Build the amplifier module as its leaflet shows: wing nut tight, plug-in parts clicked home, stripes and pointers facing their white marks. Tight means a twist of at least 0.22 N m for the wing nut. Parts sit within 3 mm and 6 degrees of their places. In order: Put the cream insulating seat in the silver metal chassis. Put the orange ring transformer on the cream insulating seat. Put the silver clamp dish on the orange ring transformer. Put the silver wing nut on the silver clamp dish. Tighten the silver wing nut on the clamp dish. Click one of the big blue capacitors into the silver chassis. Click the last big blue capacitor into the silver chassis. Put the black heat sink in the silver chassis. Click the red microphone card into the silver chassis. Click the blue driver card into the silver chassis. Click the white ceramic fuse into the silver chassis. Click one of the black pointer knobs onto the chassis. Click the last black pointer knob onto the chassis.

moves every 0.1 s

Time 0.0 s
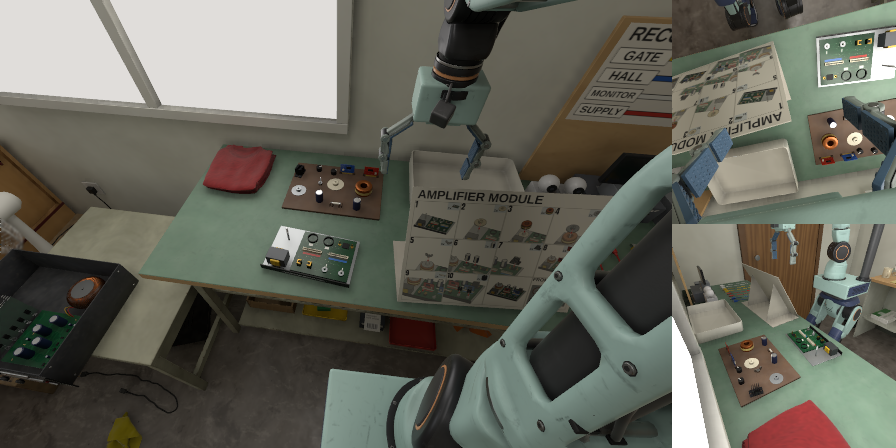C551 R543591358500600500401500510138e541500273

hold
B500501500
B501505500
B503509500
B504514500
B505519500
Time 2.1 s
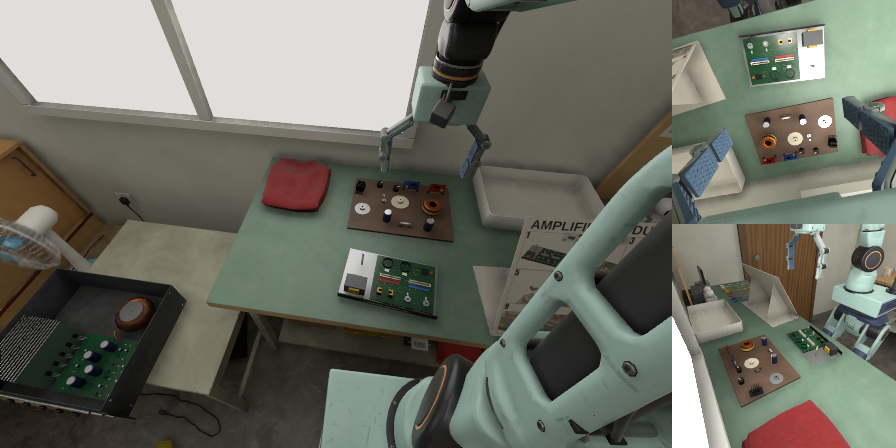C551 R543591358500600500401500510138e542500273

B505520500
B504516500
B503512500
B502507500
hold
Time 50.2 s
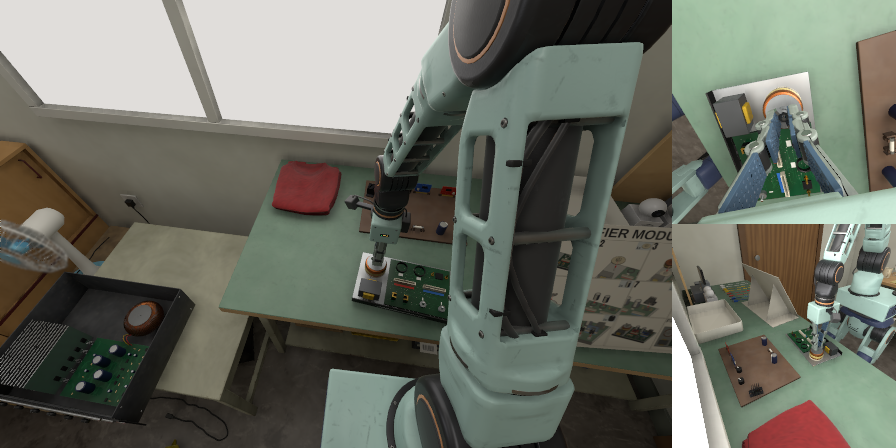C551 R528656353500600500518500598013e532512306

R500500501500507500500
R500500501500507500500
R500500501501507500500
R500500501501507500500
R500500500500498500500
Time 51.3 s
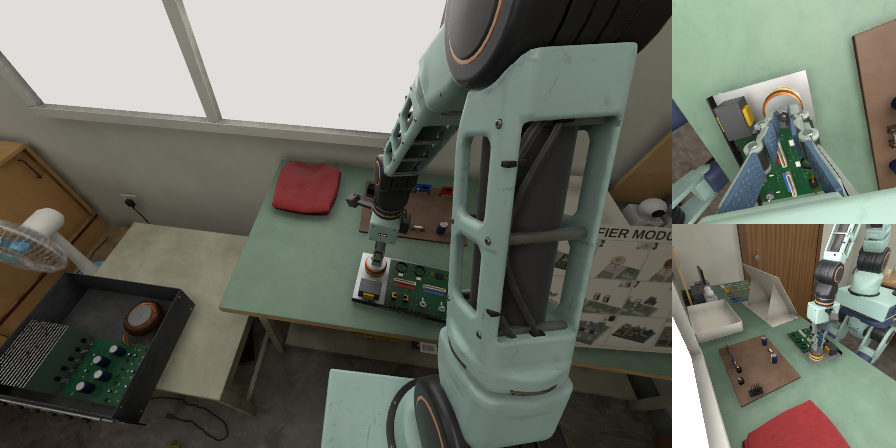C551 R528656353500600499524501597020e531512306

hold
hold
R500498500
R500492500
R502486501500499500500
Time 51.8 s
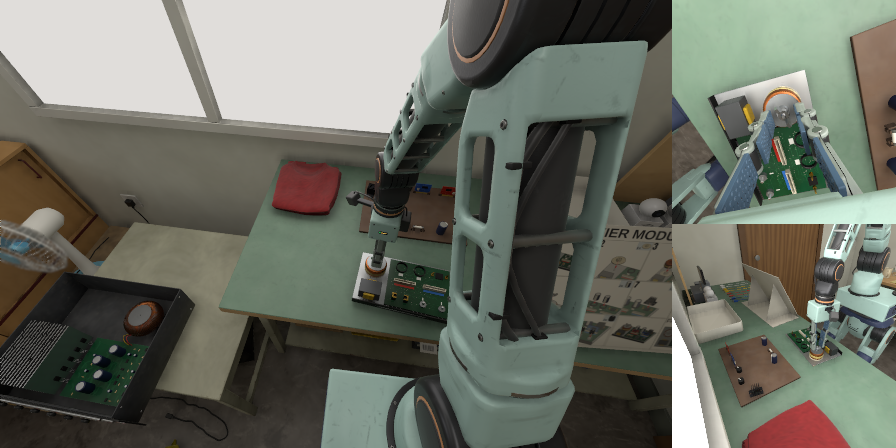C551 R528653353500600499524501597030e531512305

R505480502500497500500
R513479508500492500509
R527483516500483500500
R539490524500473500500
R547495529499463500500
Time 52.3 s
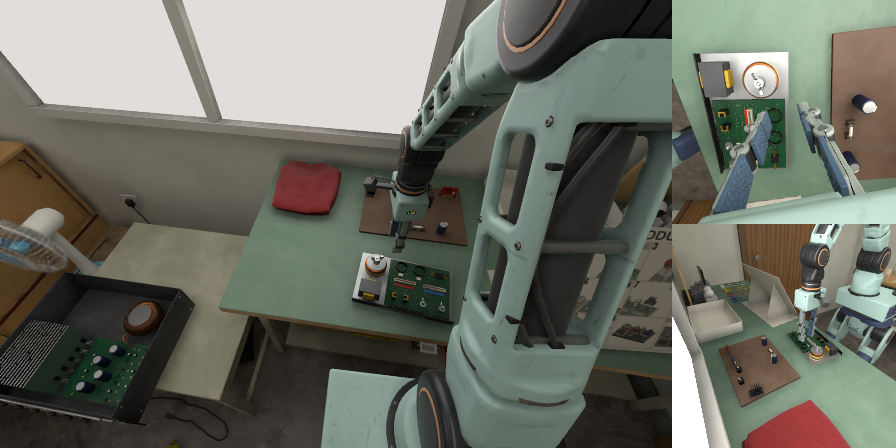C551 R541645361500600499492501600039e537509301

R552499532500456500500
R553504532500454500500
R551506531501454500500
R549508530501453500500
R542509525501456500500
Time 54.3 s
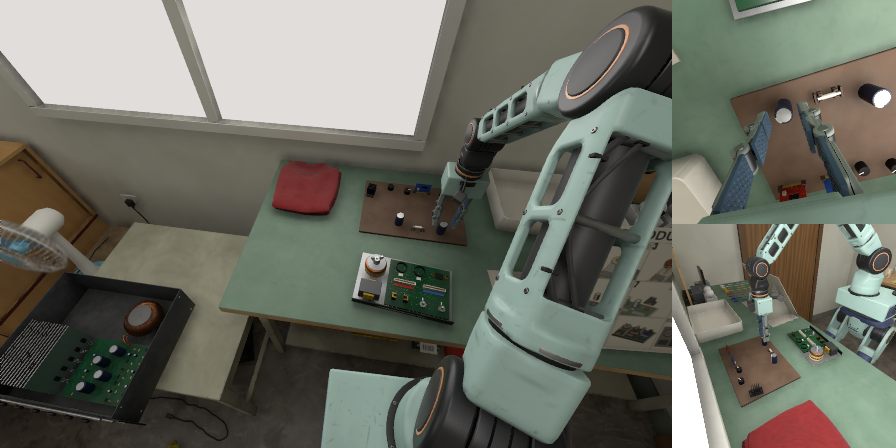C551 R579657383500600500402500519039e568529319

R500513500
R499511500
R500508500
R500504500
hold
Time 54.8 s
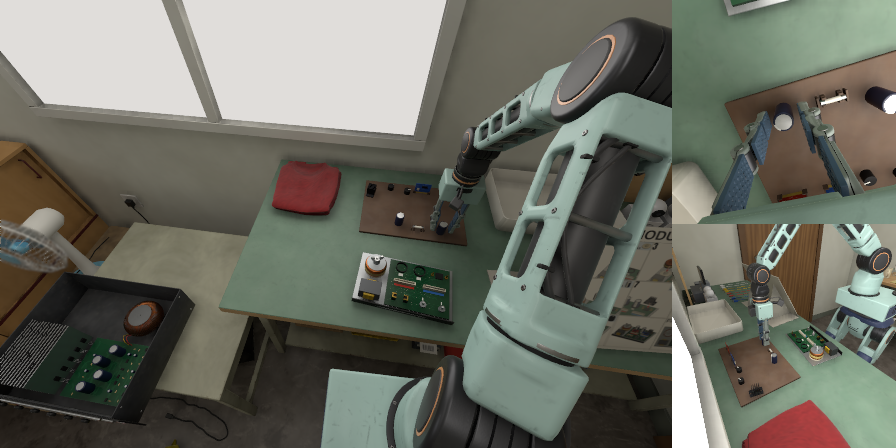C551 R579662384500600500402500519039e569532321

R500500500500500500473
hold
hold
hold
hold
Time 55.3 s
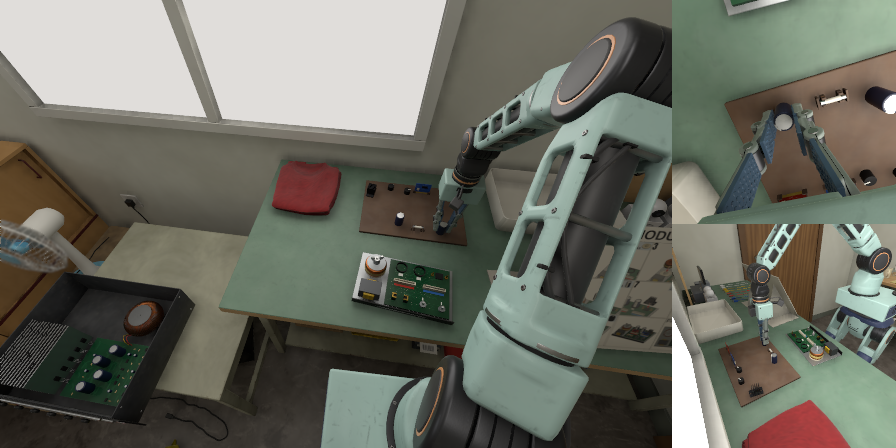C551 R579662383500600500402500519024e569532321

hold
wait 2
R500497500e504499497
R500493500e503497496
R500488500500501500500
R499484500500504500500
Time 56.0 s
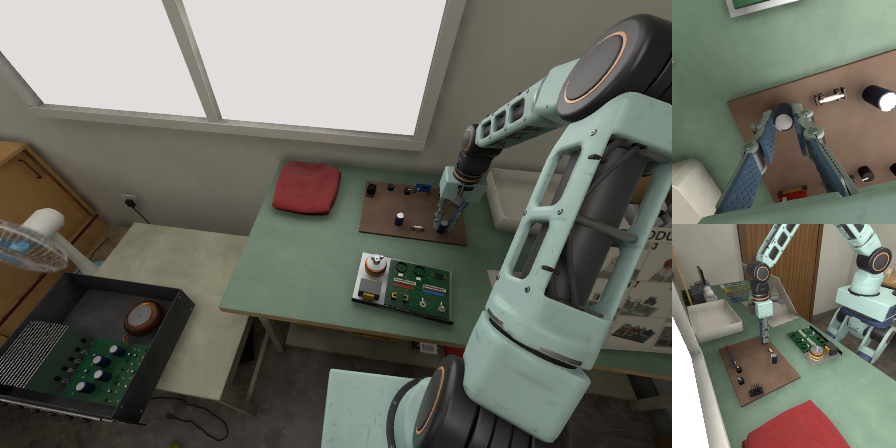C551 R579659383500600500402500520024e569531319

R497478497500511500500
R494475494500519500500
R488473489500528500500
R482474484499536500500
R476478477499541500500
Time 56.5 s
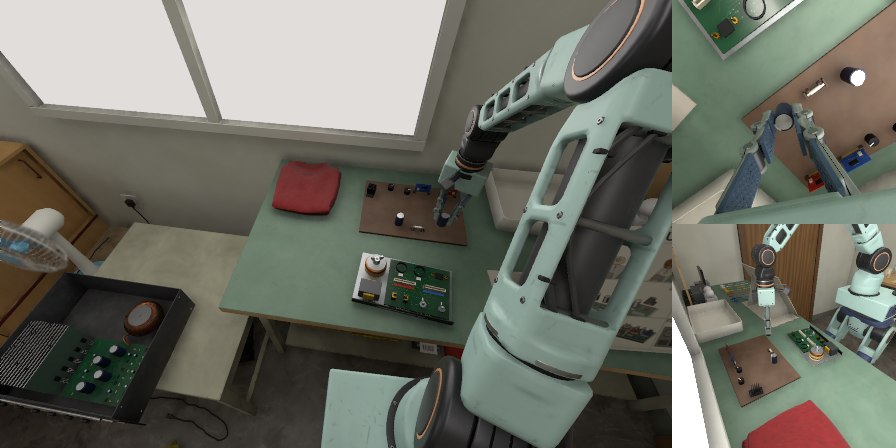C551 R574646379500600500419500559024e561520312

R472484473499544500500
R469490471500547500500
R468495471499547500500
R470499472499547501500
R473502474499546501500
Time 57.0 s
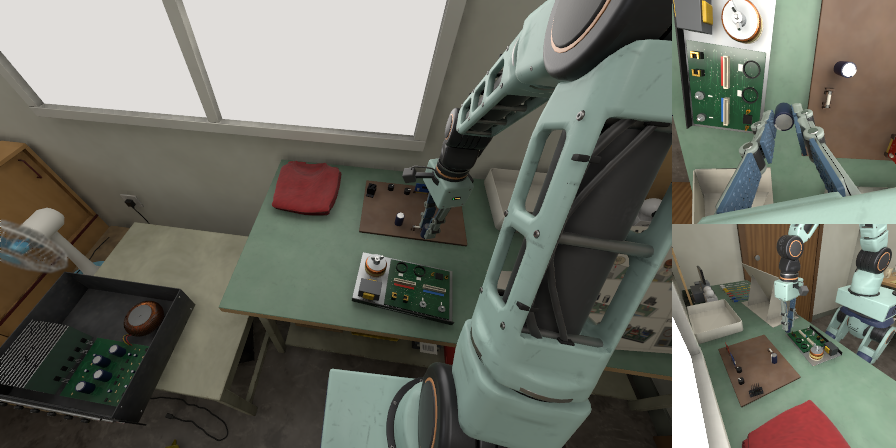C551 R558641364500600500492500600024e545510302

R476505477500546500500
R479506480499544500500e486495491
R483506484499537500500e490497494
R487505489500529500500
R491505492500520500500
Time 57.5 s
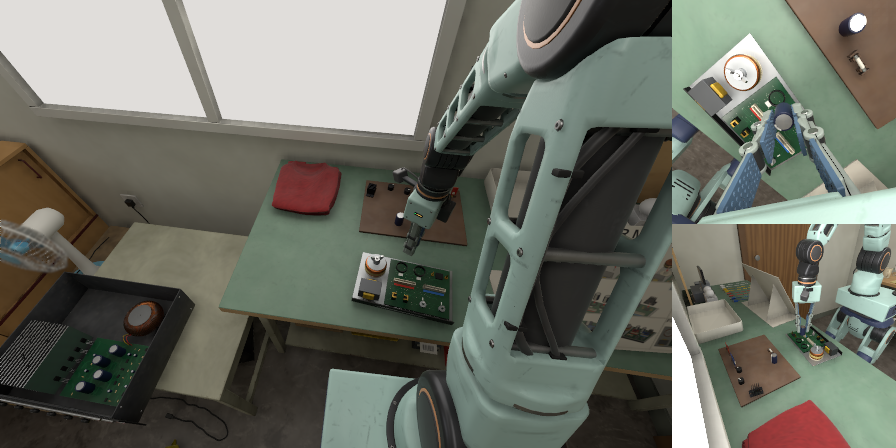C551 R547644354500600500561500579024e537507298

R495504494500511500500
R498502497500505500500
hold
hold
hold
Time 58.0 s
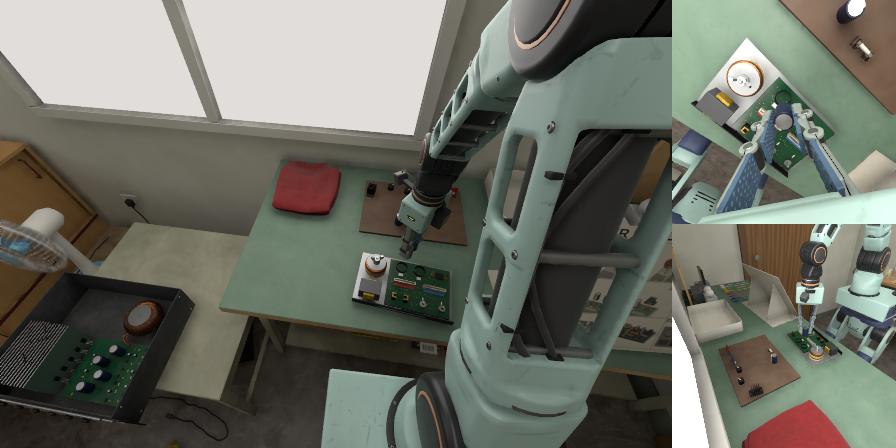C551 R546645352500600500569500572024e536507297

R500506500500501500500
R499513500
R499521500
R499526500
R500525500
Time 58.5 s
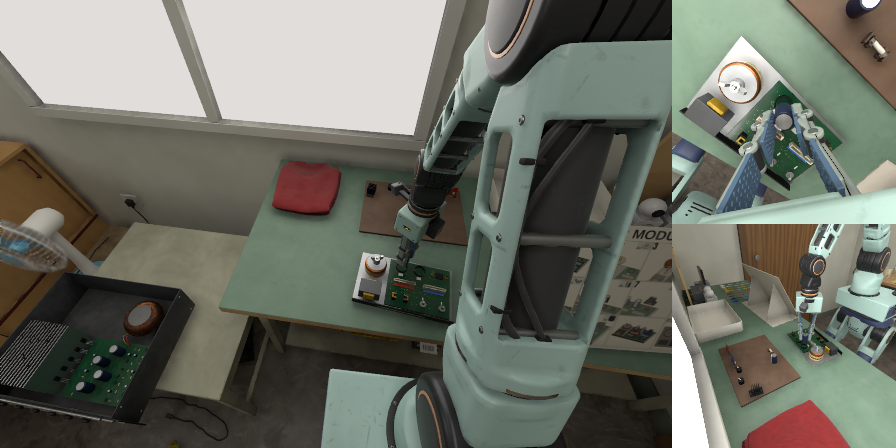C551 R545655352500600499570500572024e536511304

R500519500
R500513499
R500509500
R499508500
R500510500
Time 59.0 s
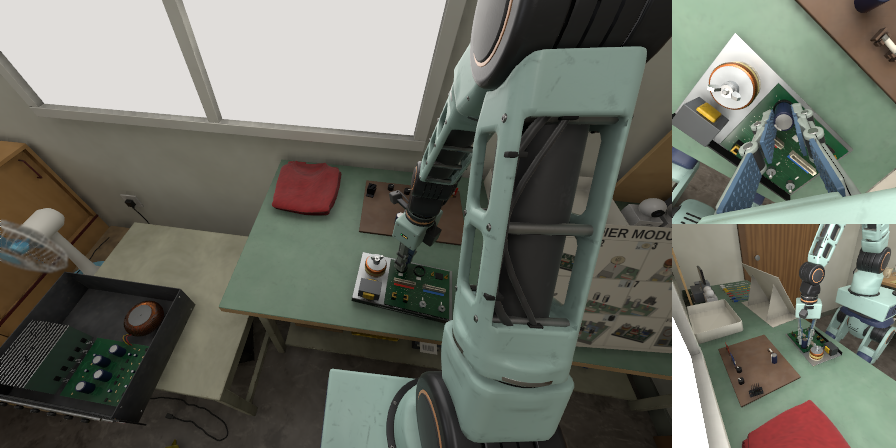C550 R545660352500600500570500572024e536514310

R500512500
R500512500
hold
hold
R500502500
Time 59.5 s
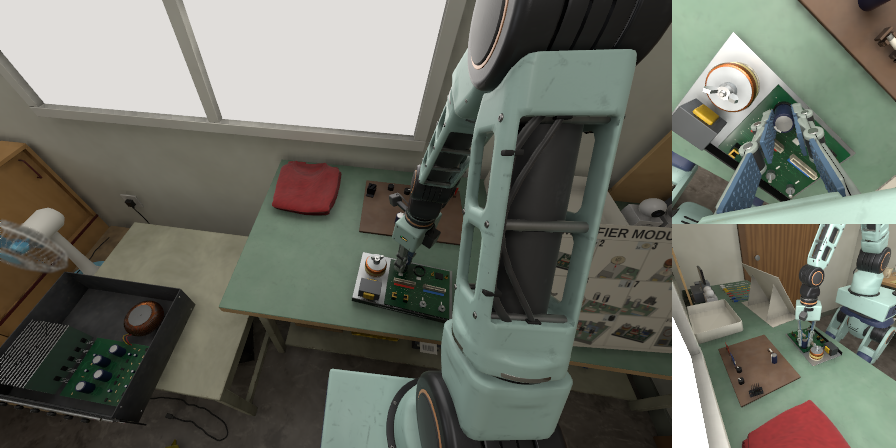C550 R545662353500600500570500572024e537515311

R500497500
R500495500
R500494500
hold
hold
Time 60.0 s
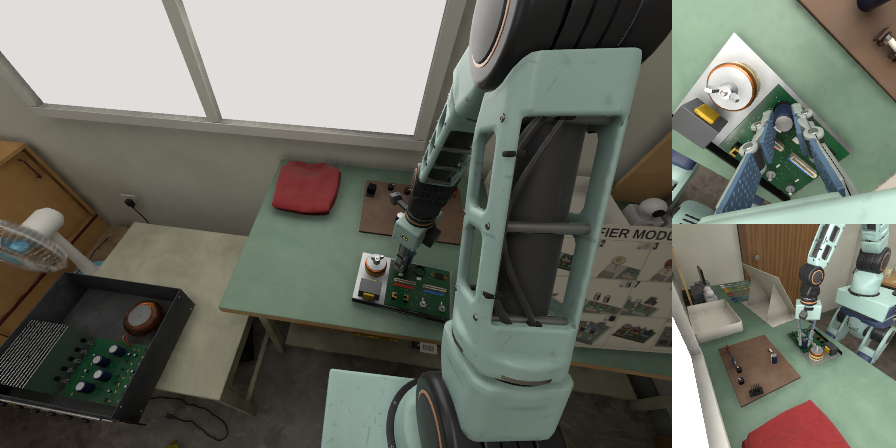C551 R545661352500600500570500572024e537515310

hold
hold
R500499500
R500498500
R500494500
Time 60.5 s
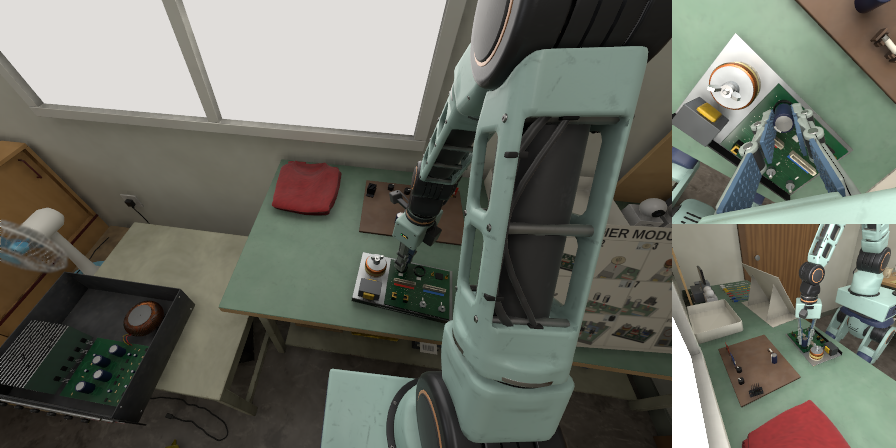C551 R545659352500600500570500572024e536514309

R500491500
R500493500
hold
hold
hold
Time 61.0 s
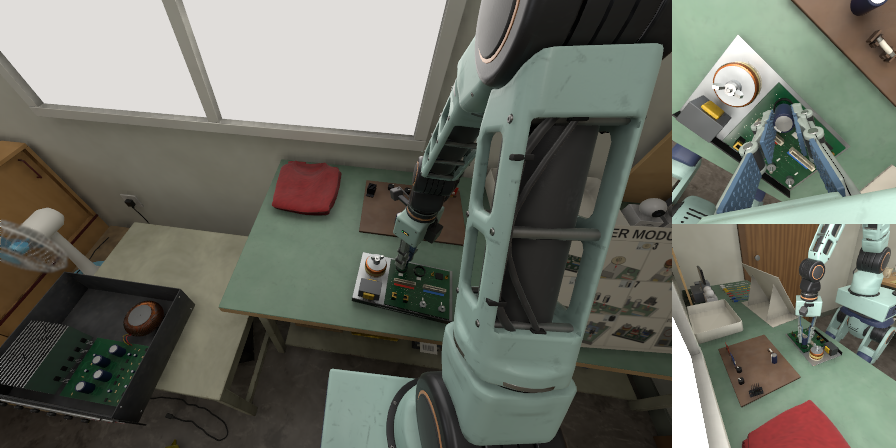C551 R545657352500600500570500572024e536513307

R499503500
R499507501499500500500
R500508501
R500507500
R500506500
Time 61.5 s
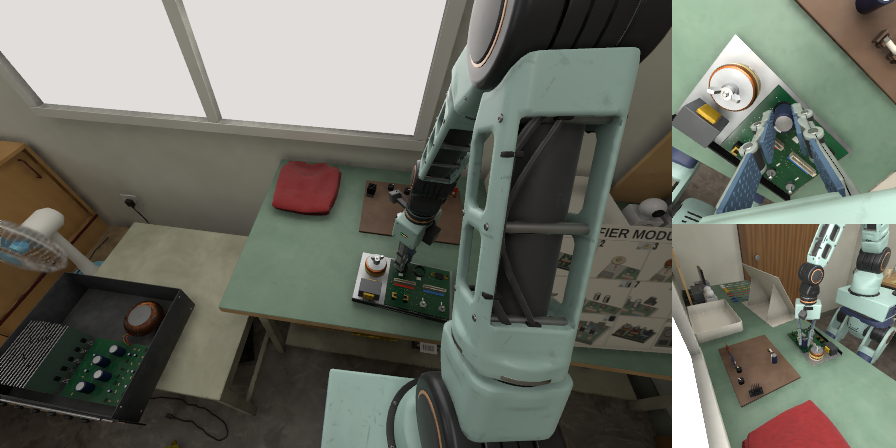C551 R545660353500600499570501572024e536515310

R500507499
R500508500
R500510500
R500511500
R499510500
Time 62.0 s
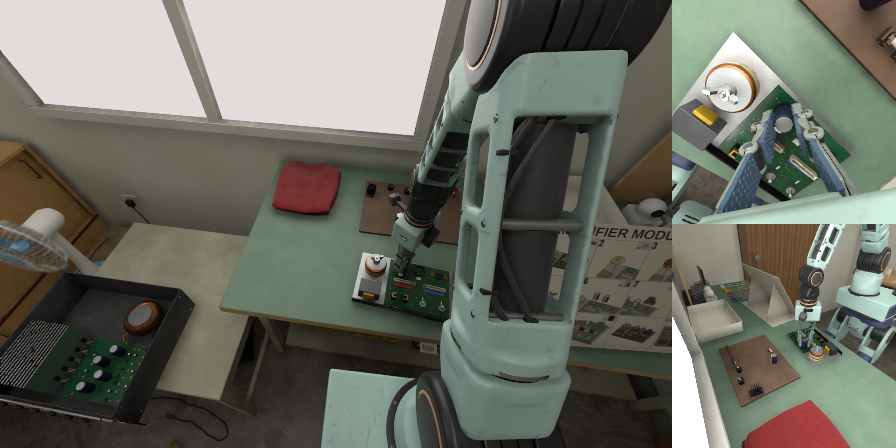C550 R545662353500600499570501572024e536516312

R499510500
hold
R500501500500500500500
R500495500
R500493500
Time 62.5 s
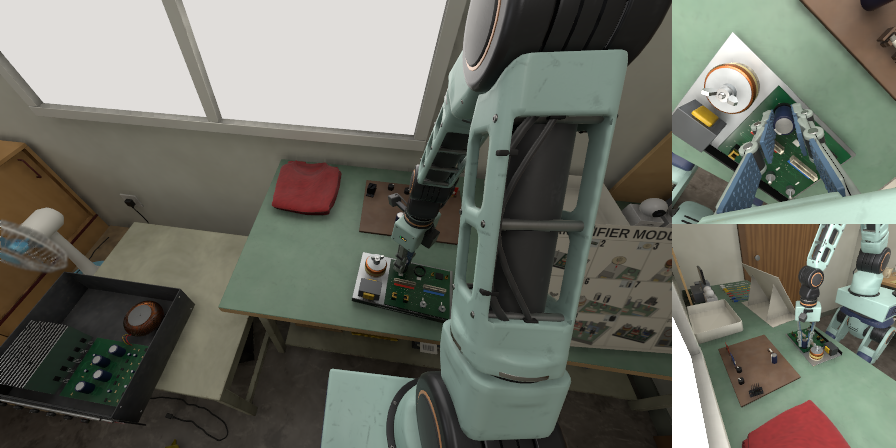C551 R545662352500600499570501572024e536516311

R500492500
hold
hold
hold
R500500500
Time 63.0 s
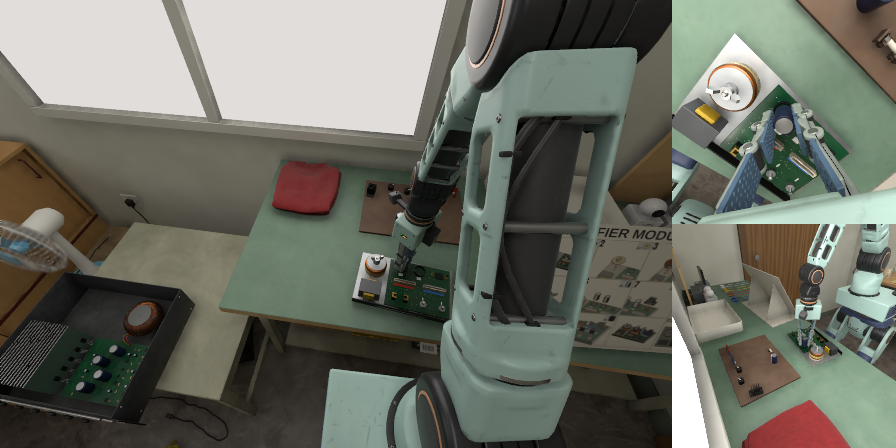C551 R545661352500600499570500572024e536515310

R500497500
R500493500
R499491500
R499493500
hold
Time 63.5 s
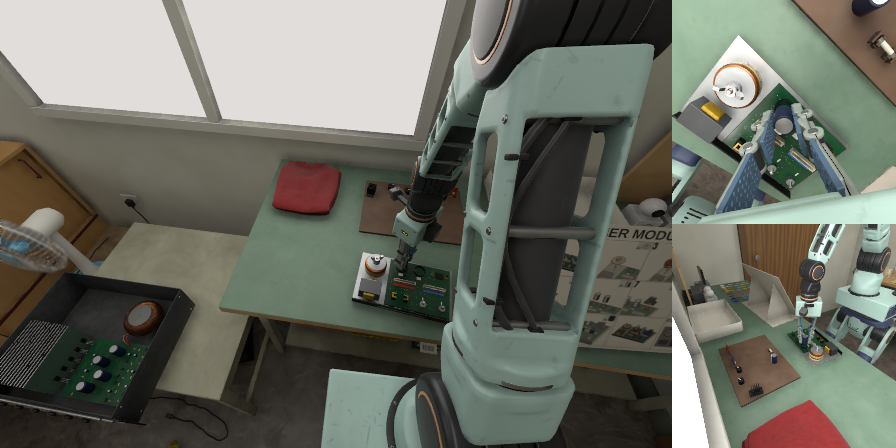C551 R545657352500600499570500572024e536513308

hold
hold
R500505500499499500500
R500509501
R500510501500499499500
R500508500
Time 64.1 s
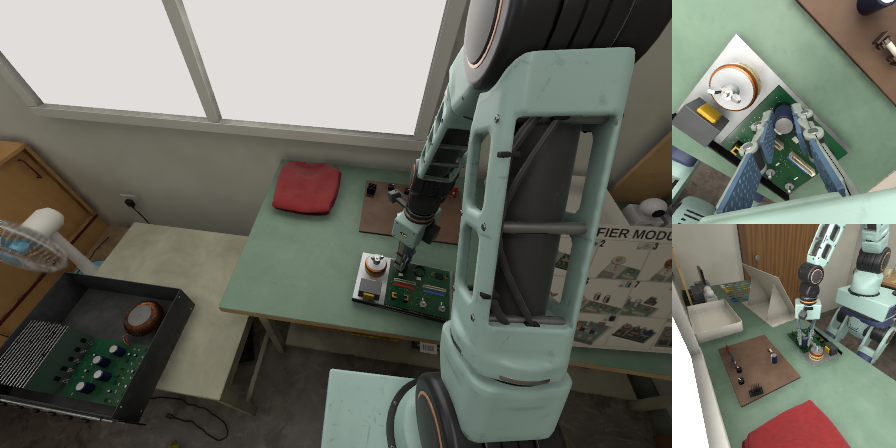C551 R545660353501600498569501573024e535515310

R500508499
R500508501
R500510501
R500512501
R500513501
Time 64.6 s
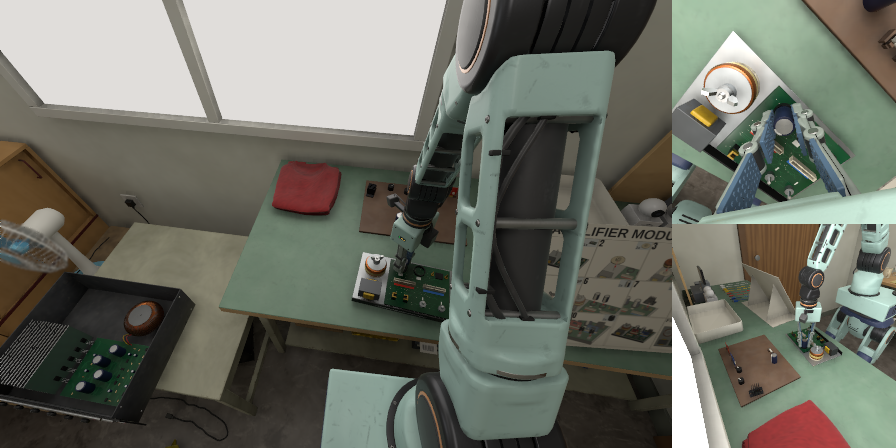C550 R545663353501600499569500573024e535517313

R500514501
hold
R500513501
R500506501e504503503
R500499501
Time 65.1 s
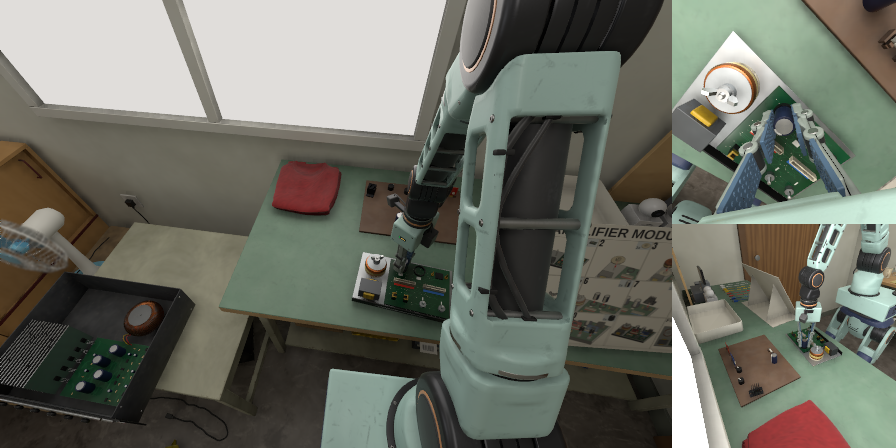C550 R545663353501600499569500573024e536516312

R500497501
R500496501
R500495501
hold
hold
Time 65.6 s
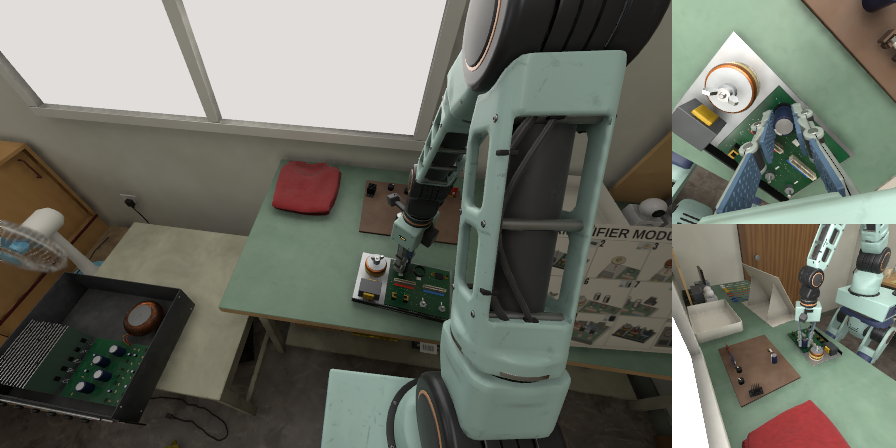C551 R545662352501600498569500573024e536516312

hold
R500499501500500500510
hold
R500494501
R500488499
R500480499
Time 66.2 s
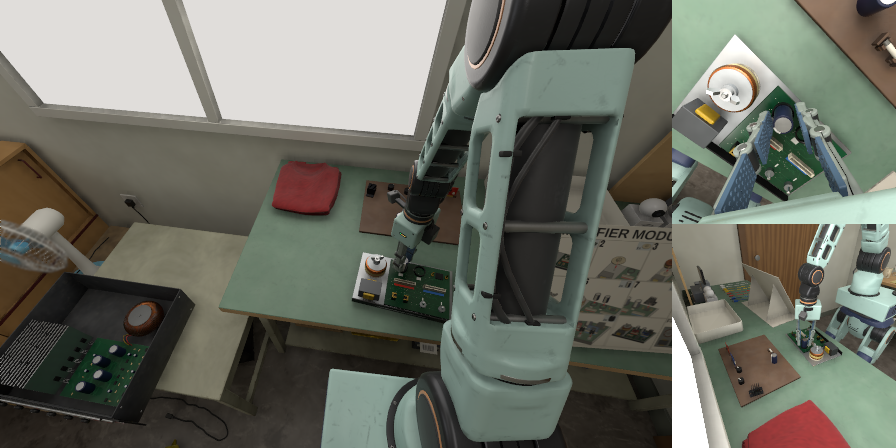C551 R545659353501600498569500573034e536514309

R500477502500500500505
R501475514
R502477527
R504485541500499501500
R505492552
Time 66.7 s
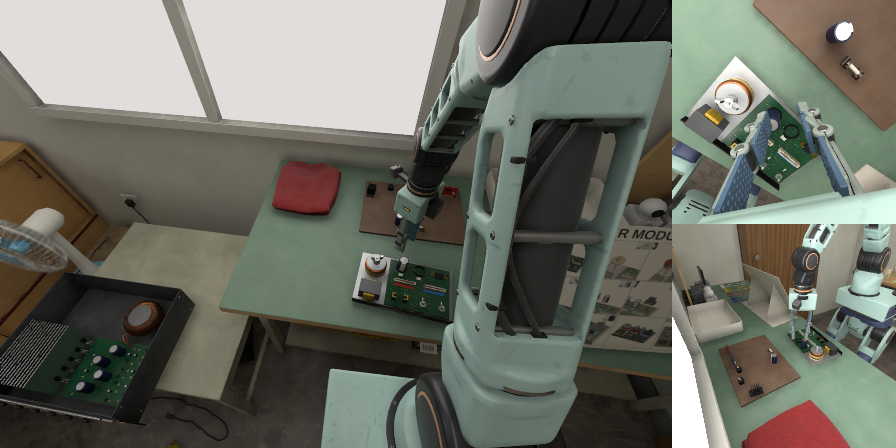C550 R546647364501600499568500573039e536513307

R506500555500499500500
R505505552501498500500
R504508542
R503508533
R502507523
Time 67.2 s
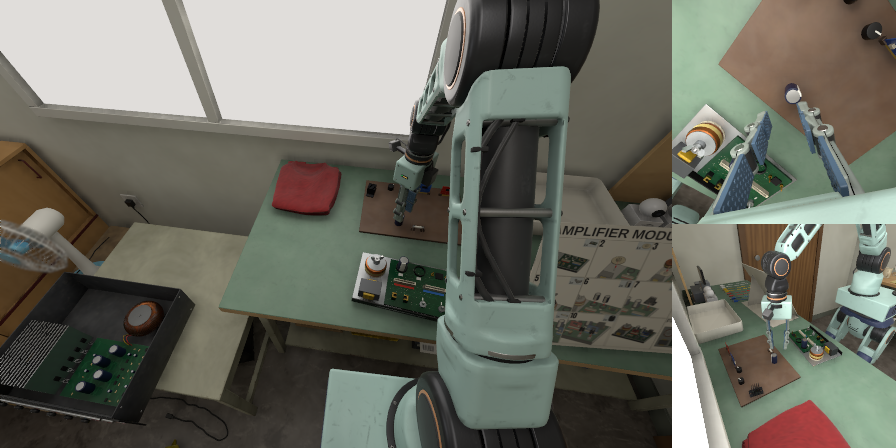C551 R549649388500600499567501575039e536525322

R501506514501499500500
R501503506
R500501502
hold
hold
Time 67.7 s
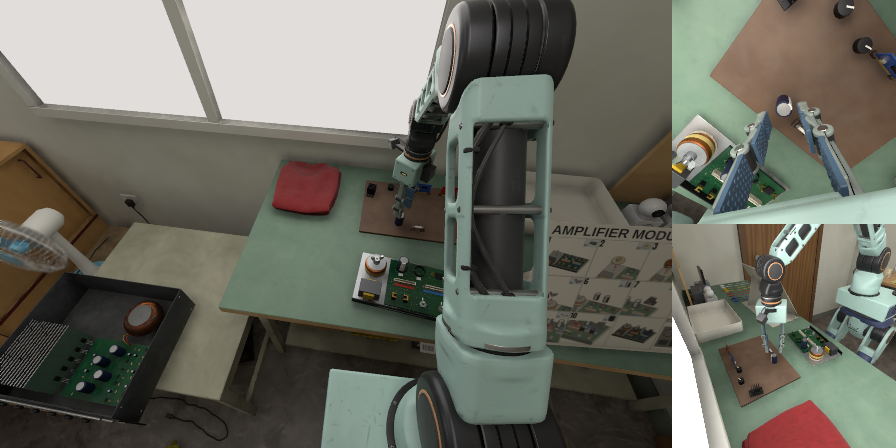C551 R549651392500600499566500575039e537527324

R500504500501499500500
R500509500501498500500
R500513500
R500515500
R500515500
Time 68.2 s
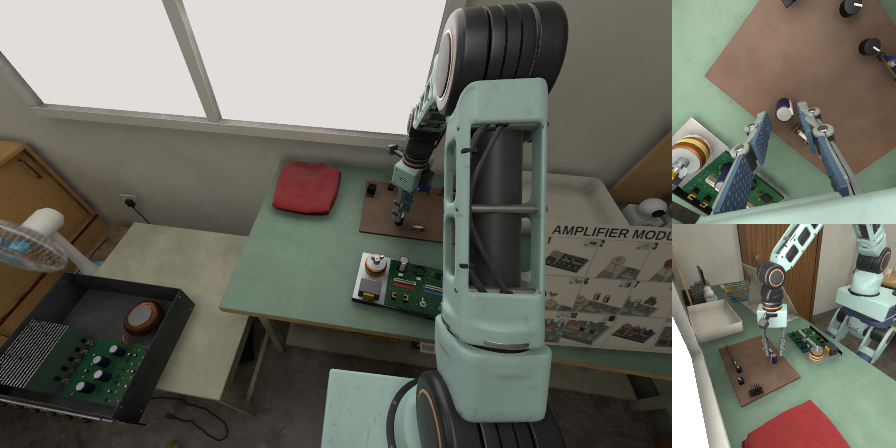C551 R549656392500600500565500576039e537529326

R500513500
R500512500
R500509500e505505504
R500505501e505503502
Re502501501
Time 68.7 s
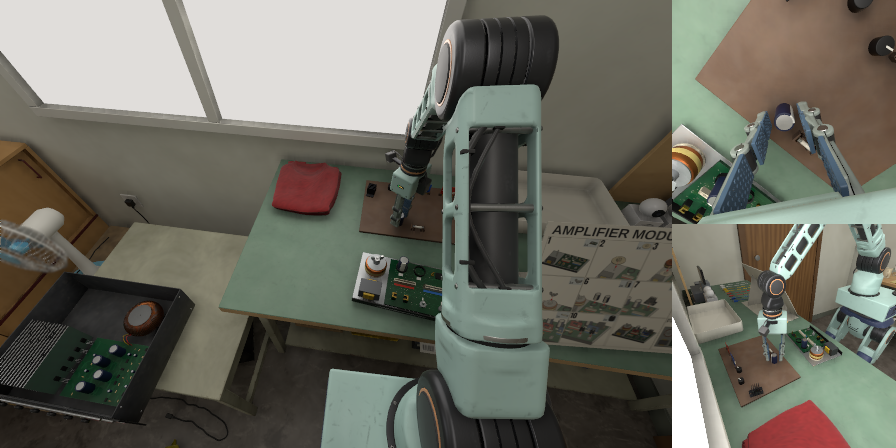C551 R549661392500600500565500576039e538532329

hold
R501500499500500500473
hold
R500500500
hold
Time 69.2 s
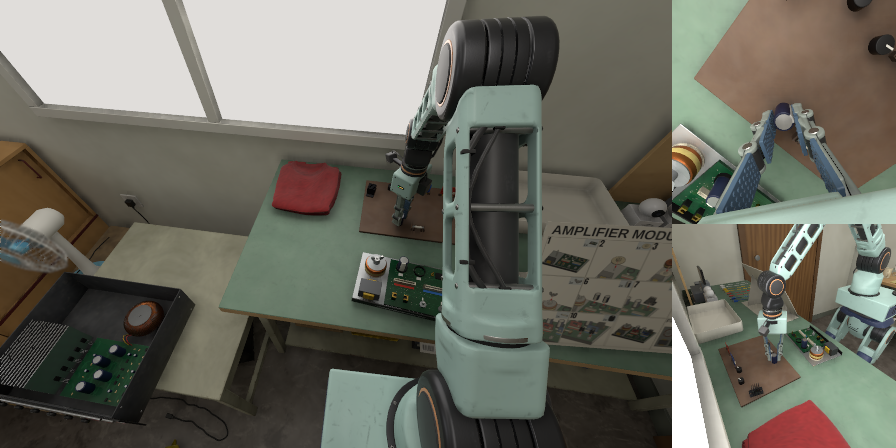C551 R549662392500600500565500576024e538532329

hold
hold
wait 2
R500498500
R500496500
R500494500
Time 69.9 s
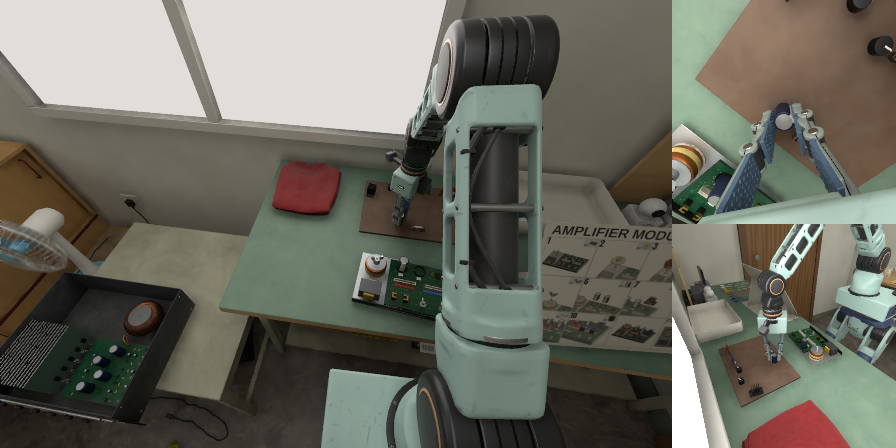C551 R549661392500600500565500576024e538532328

R500493500
R500491500500498500500
R501489499500495500500
R501486498500490500500
R501485496499485500500
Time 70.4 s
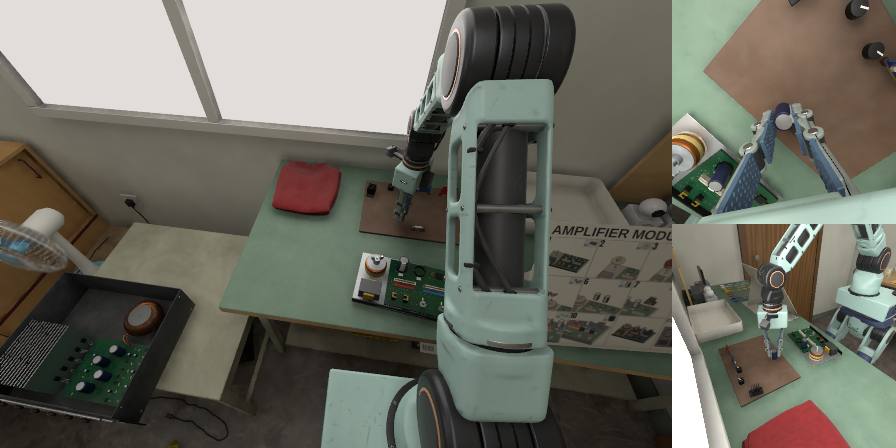C551 R549655392500600500558499581024e539529326

R501484493499478500500
R501485489500472500500
R503485485500465501500
R504486481499459501500
R505489478499455500500
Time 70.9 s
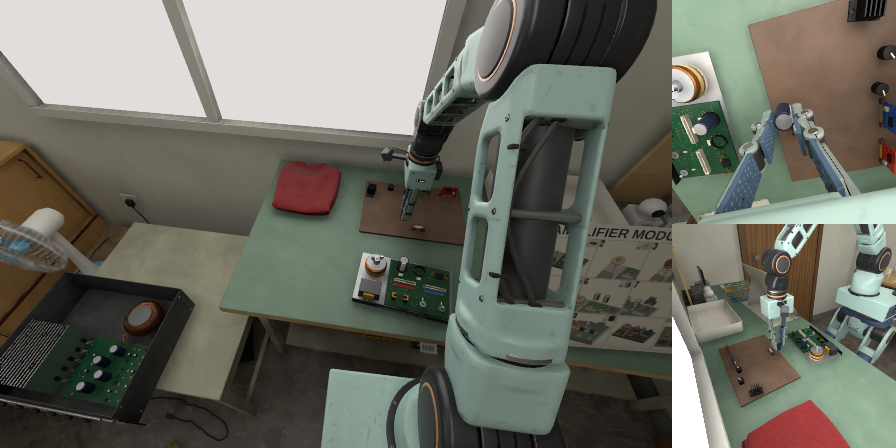C551 R550647385500600500504500600024e544521318

R505491475500451500500
R504493474500450500500
R505495473499450500500
R505498473499450500500
R505500472499449500500
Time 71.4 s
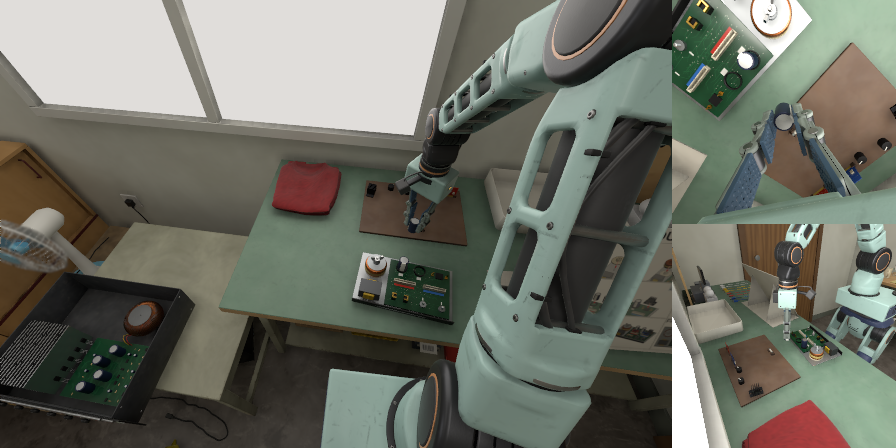C551 R553644371501600500422500562024e552514307

R505501474499449500500e518494483
R505502476499449500500e518495484
R505503478499450501500
R504503480500450501500
R503503483500452500500
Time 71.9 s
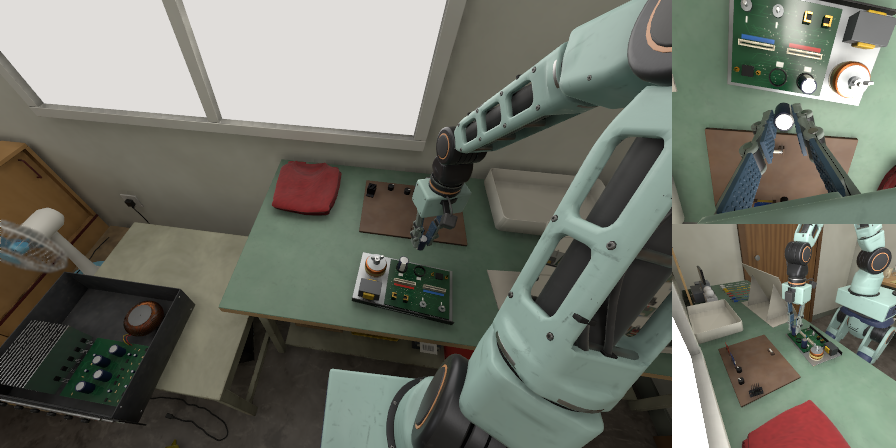C551 R556645358500600500404500472024e560511298

R503504484499454500500
R502504487499459500500
R502504489500466500500
R501504490500472500500
R501504492500478500500
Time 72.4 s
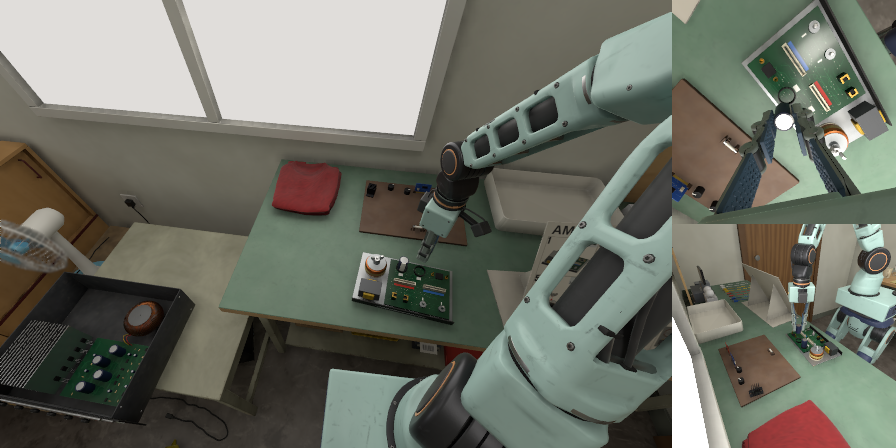C551 R557647351501600500445500416024e566511295

R501503495500485500500
R501501497500491500500
R501500498
hold
R500500500
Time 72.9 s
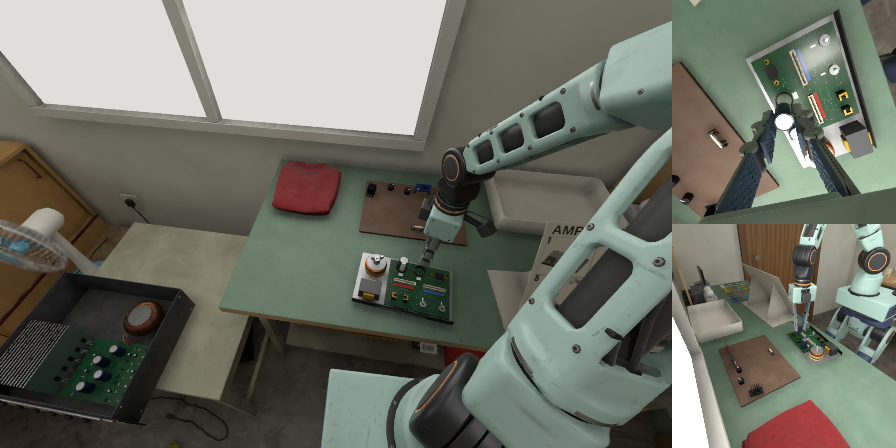C551 R558648349501600499459500409024e567511294

R500500500500500500500
R500501500
R500505500
R499511500500499500500
R499517500
R499522499500499500500
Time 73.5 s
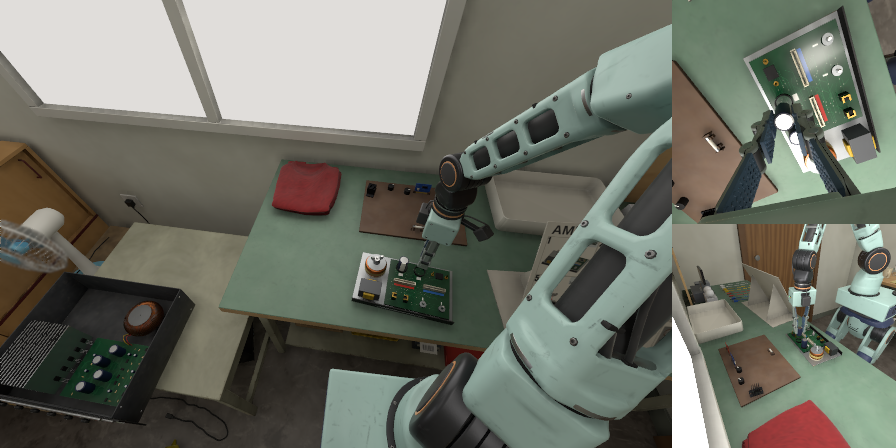C551 R557653349501600499460500408024e568514297

R500519499
R500514499
R500509500
R500507500
R500508500
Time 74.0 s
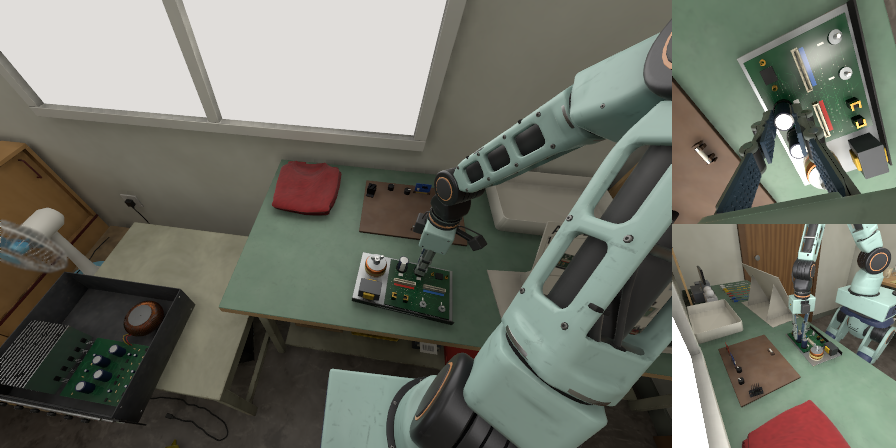C550 R558660349501600500461500408024e569517303

R500510500
R500511500
R500511500
hold
hold
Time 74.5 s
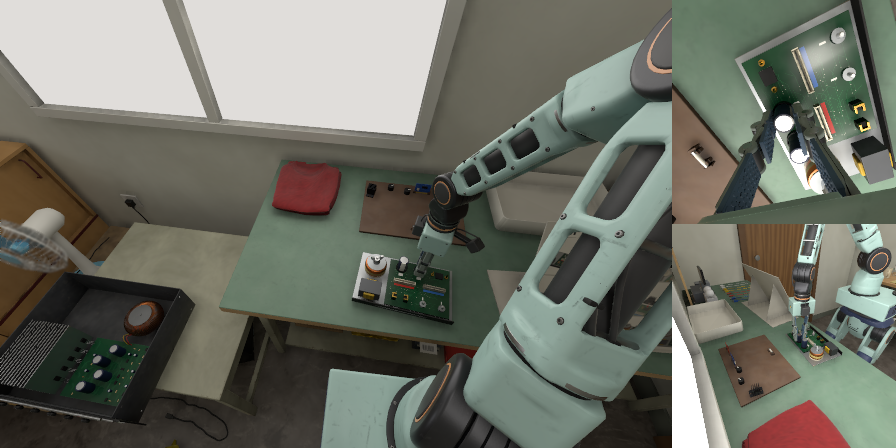C550 R558662350501600500461500408024e569518305

R500501500
R500497500
R500495500
R500494500
R500494500
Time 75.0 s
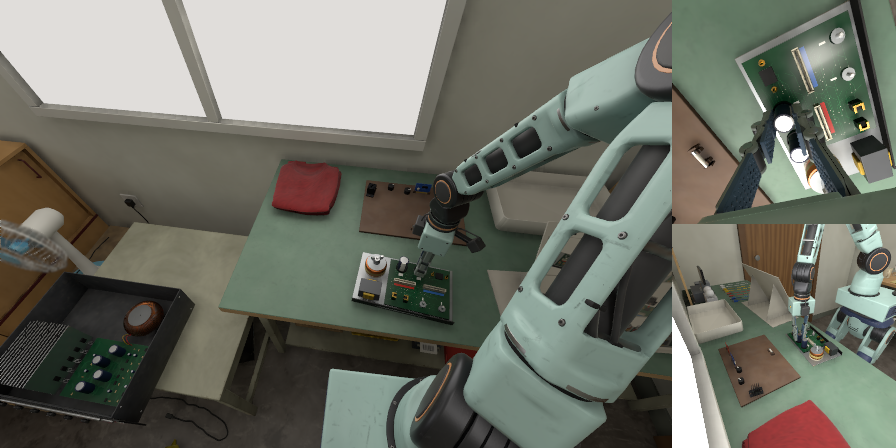C551 R557661349501600499461500408024e569518304

hold
hold
hold
R500500500
R500498500
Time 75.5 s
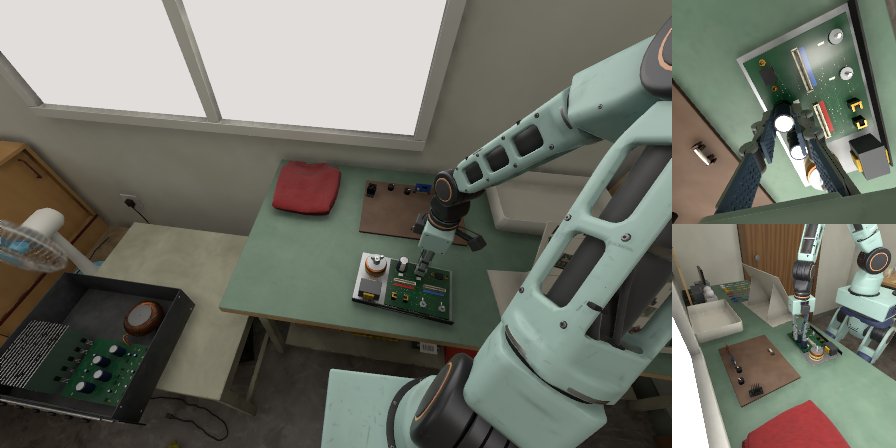C551 R558660349501600499461500408024e569517303

R500493500
R500490499
hold
R500499500
hold
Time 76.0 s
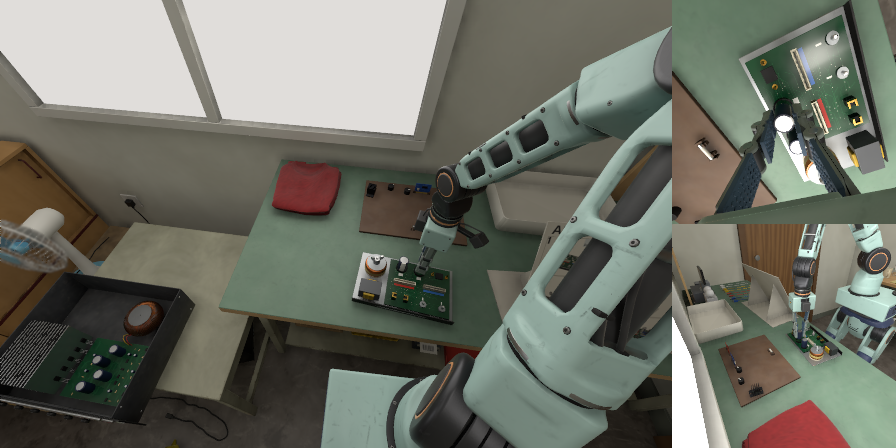C551 R557657349501600500461500408024e568516301

hold
R500503499500499500500
R501506499501498501500
R501507500501498501500
R501506500
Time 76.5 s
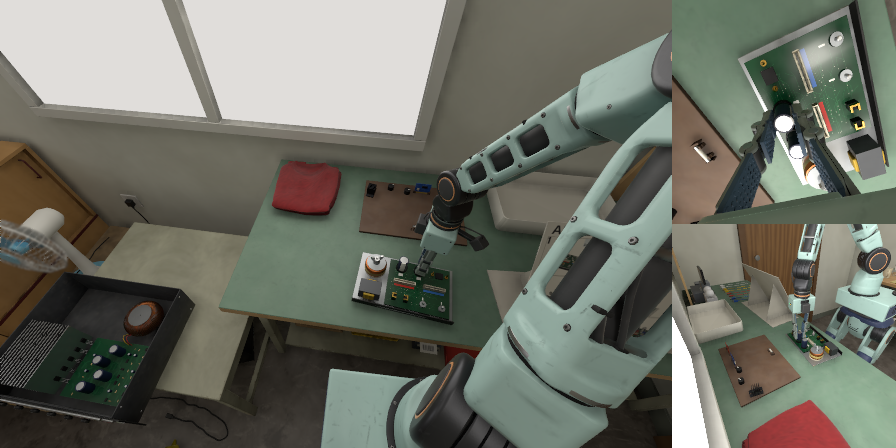C551 R558660349500600500463500407024e570517302

R500506500
R500507500
R501508499
R501509499
R500511499e504507507
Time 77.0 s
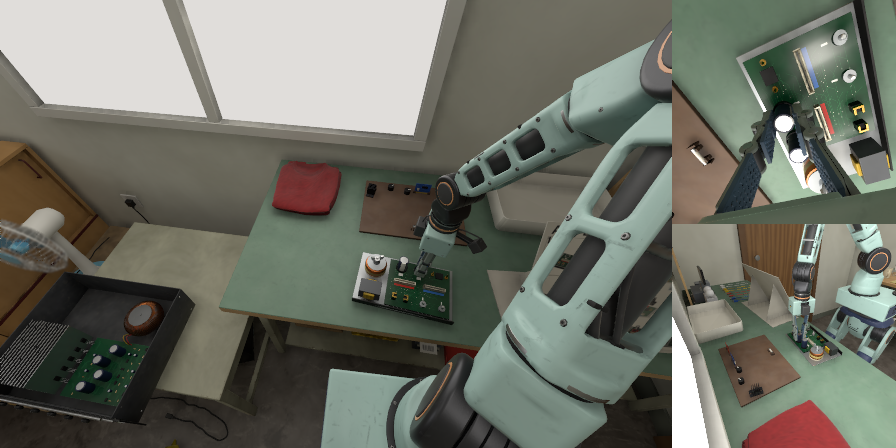C550 R558662349500600501463501407024e570518304

R500511499
R501509499
R501507499
R501500499
R501494499
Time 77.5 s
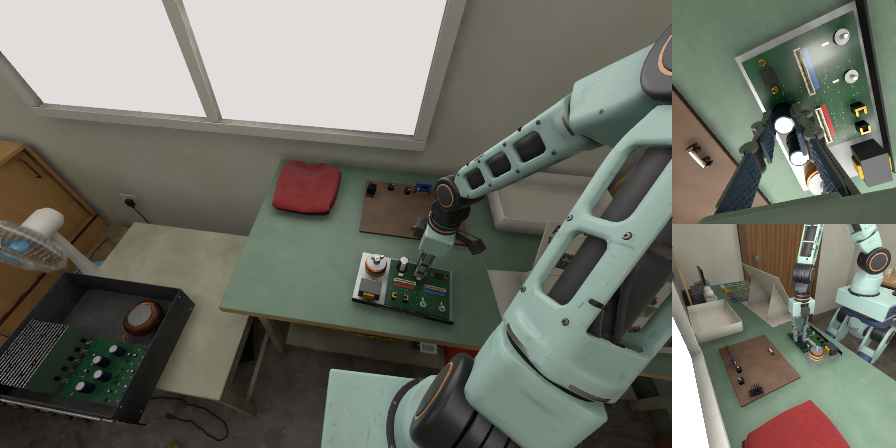C551 R558663349500600501463500407024e571519304

R501492499
R501492499
R500495500
hold
hold
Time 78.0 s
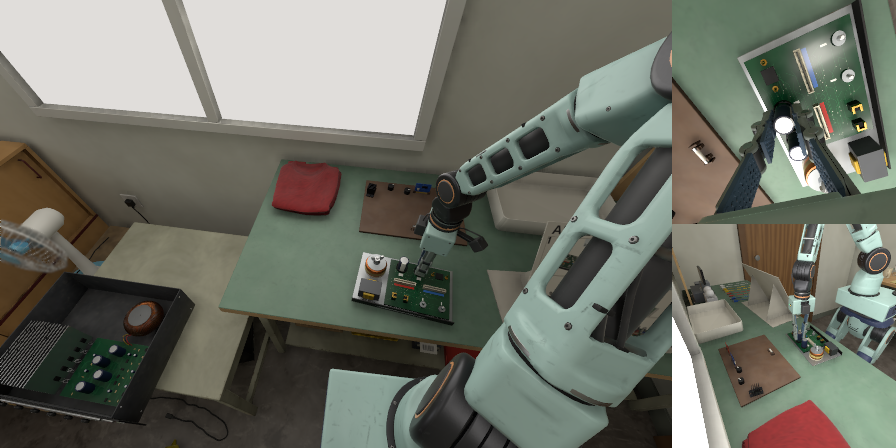C551 R558661349500600500463500407024e571517302

hold
R500499500
R500497500
R500493500
R500491500
R500494500
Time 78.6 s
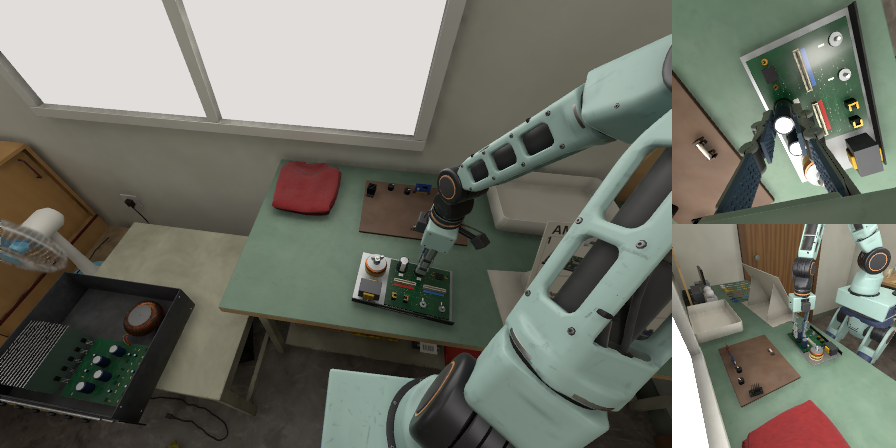C551 R558658349500600500463500407024e570516300

hold
R500500500
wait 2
R501503499501499501500
R502506498502499502500
R502508499502499502500
